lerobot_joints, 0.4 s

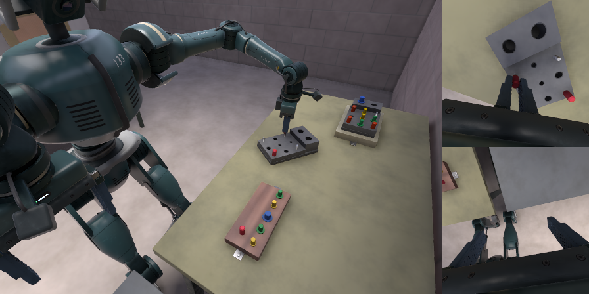R joints 125 63 -102 125 -66 97 -118, 339 -242 275, 0 0 -100, 0 -100 0, 110. L joints 88 76 -100 95 -92 78 -148, 425 450 72, -1 1 -100, 21 -98 -1, 13. Torso joints 356. Base. Camera 625 -264 582, -44 63 -64, 84 54 -5
{"right_j1.pos": 124.8, "right_j2.pos": 62.7, "right_j3.pos": -101.7, "right_j4.pos": 124.8, "right_j5.pos": -66.0, "right_j6.pos": 97.0, "right_j7.pos": -118.0, "right_grip.pos": 100, "left_j1.pos": 88.0, "left_j2.pos": 76.1, "left_j3.pos": -100.5, "left_j4.pos": 95.1, "left_j5.pos": -92.0, "left_j6.pos": 78.3, "left_j7.pos": -148.4, "left_grip.pos": 12, "t1.pos": 355.8, "forward.pos": 0.0, "left.pos": 0.0, "turn_left.pos": 0.0}

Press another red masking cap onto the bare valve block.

{"right_j1.pos": 124.8, "right_j2.pos": 62.7, "right_j3.pos": -101.7, "right_j4.pos": 124.8, "right_j5.pos": -66.0, "right_j6.pos": 97.0, "right_j7.pos": -118.0, "right_grip.pos": 100, "left_j1.pos": 86.0, "left_j2.pos": 75.5, "left_j3.pos": -101.1, "left_j4.pos": 94.3, "left_j5.pos": -92.7, "left_j6.pos": 75.6, "left_j7.pos": -148.4, "left_grip.pos": 0, "t1.pos": 355.8, "forward.pos": -0.1, "left.pos": 0.1, "turn_left.pos": 0.0}
